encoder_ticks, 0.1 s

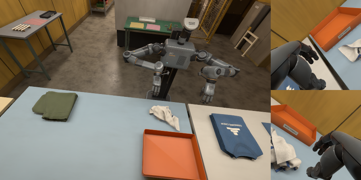R joints 34 71 -44 144 21 -80 77, 516 -155 190, 29 -1 -96, 96 0 29, 45, tips 17 17 124, 26 78 125, 6 78 124, -15 78 121. L joints 47 75 -33 132 60 -85 63, 541 196 249, 1 -1 -100, -100 0 -1, 55, tips 16 -11 123, 27 -83 124, 6 -83 124, -16 -82 121. Torso joints 608. Base. Camera 1234 -260 959, -67 -7 -74, -19 98 8
2433,2859,1542,3682,2287,1140,2922,45,17,17,124,26,78,125,6,78,124,-15,78,121,2584,2903,1669,3553,2732,1082,2768,55,16,-11,123,27,-83,124,6,-83,124,-16,-82,121,608,0,0,2048

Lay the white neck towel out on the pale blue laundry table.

2352,2780,1484,3672,2055,1135,2946,45,17,16,124,27,77,124,6,78,124,-16,78,121,2582,2904,1670,3554,2732,1083,2768,55,16,-11,123,27,-83,124,6,-83,124,-16,-83,121,608,0,0,2048
